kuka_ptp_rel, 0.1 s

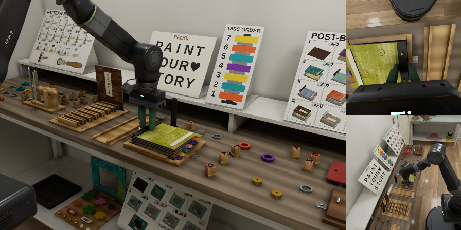R joints 17 44 83 0 52 -12, 538 -213 56, 0 1 -100, 9 100 1, 27. Torso joints 458. Base. Camera -243 -716 462, 82 43 -37, 47 -88 2

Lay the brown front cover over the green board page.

PTP_REL {A1 0.03, A2 -0.46, A3 -0.09, A4 0.00, A5 0.54, A6 -0.03}
GRIP(35.8)
